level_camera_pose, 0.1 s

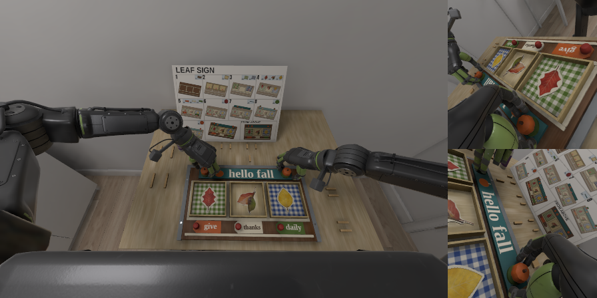R 232 558 275, 0 100 -1, -67 1 74, 40, tips 15 19 124, 24 74 125, 6 74 125, -10 40 66, -21 39 59. L -72 555 282, -1 100 2, -90 -2 44, 41, tips 15 -19 124, 24 -75 126, 6 -75 125, -10 -40 66, -21 -39 60. Base. Head 0 56. Camera 1404, 0 83 56, 100 0 0
R558639319500600499433501574040t500500500i500500500m500500500r500500500l500500500 L482639320499600502410498544041t500500500i500500500m500500500r500500500l500500500 B500500500 E500500

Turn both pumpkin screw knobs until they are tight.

R558639319499600499418500557040 L482639320500600502403499522041l501500500 E501500
